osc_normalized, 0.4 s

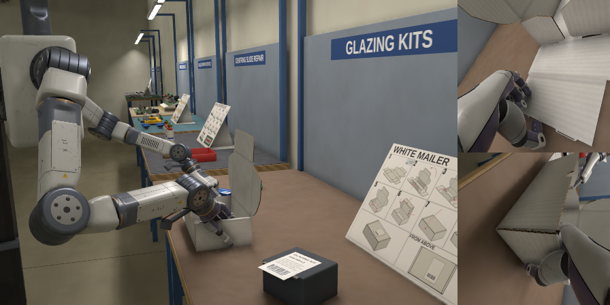R 447 -290 20, 54 -26 -80, 33 94 -8, 5, tips 15 36 123, 20 56 124, 4 57 124, -13 56 122, -27 56 109. L 565 74 -2, 4 -6 -100, -49 87 -8, 28, tips 14 -17 107, 16 -77 108, 6 -44 74, -10 -40 67, -22 -39 60. Base. Camera -102 -1285 480, 48 86 -18, 87 -49 -3

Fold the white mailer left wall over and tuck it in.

[0.000, 0.000, 0.000, 0.000, 0.000, 0.000, 1.00, 0.000, 0.000, 0.000, 0.000, 0.000, 0.000, 0.000, 0.000, 0.000, 0.000, 0.000, 0.000, 0.000, 0.000, 0.000, -0.009, -0.026, 0.113, 0.000, 0.000, 0.000, 0.44, 0.010, 0.001, -0.003, 0.000, 0.000, 0.000, 0.000, 0.000, 0.000, 0.000, 0.000, 0.000, 0.000, 0.000, 0.000, 0.000, 0.000, 0.000]
